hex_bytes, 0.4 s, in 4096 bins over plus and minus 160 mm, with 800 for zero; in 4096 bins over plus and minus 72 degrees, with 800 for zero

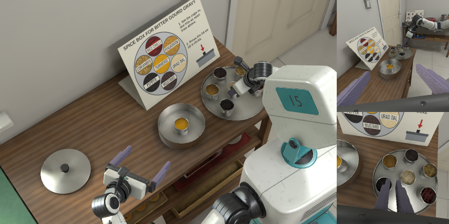R 219 1666 1163, -29 90 33, 75 0 66, 16. L -96 1463 765, 41 44 80, 90 -4 -44, 128. Base. Camera 1785, -2 84 54, 100 2 0

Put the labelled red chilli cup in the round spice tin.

6E8C597EC79D80A8E5E06800800800800800800000800800800
